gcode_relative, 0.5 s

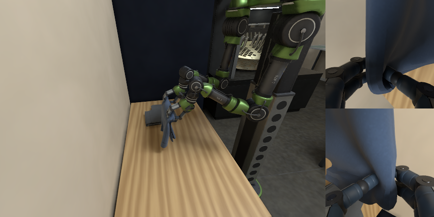R 570 -75 279, 81 1 -59, 59 0 81, 6, tips 0 -9 142, 12 13 146, -12 13 146. L 568 121 278, 81 0 -59, -59 0 -81, 5, tips 0 9 141, 12 -14 146, -12 -13 145. Base. Camera 665 829 761, -7 -86 -51, -99 10 -4

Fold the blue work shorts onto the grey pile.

T1 G91 G1 X-0.5 Y-0.3 Z8.2 A0.0 B0.0 C0.0 S0.0
T2 G91 G1 X0.1 Y-0.4 Z8.3 A0.0 B0.0 C0.0 S0.0
